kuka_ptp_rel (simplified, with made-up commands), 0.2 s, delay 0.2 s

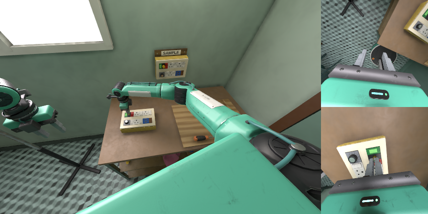R joints 71 11 -85 66 72 -84 -17, 675 -16 100, 0 0 -100, 95 -30 0, 5. L joints 88 59 -81 119 93 -97 60, 497 279 316, 0 1 -100, -1 -100 -1, 48. Torso joints 705. Base. Head -24 49. Camera 128 -30 714, 60 -27 -75, -41 -91 0

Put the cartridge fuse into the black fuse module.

R: PTP_REL {A1 0.03, A2 -0.24, A3 -0.97, A4 -0.76, A5 0.44, A6 0.98, A7 -0.19}
R: GRIP(18.1)
L: PTP_REL {A1 0.08, A2 0.00, A3 0.05, A4 0.00, A5 0.09, A6 -0.08, A7 0.01}
SET_torso({t1 -0.8})
